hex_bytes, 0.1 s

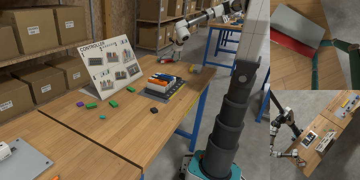R 312 515 1492, -9 82 57, 97 -4 22, 97, tips 0 -125 186, 17 10 200, -18 10 200. Base. Camera 1398, 1 48 88, 100 -2 0

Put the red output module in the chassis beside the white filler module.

80080080080080080078280089A85A800800800800800800800800800
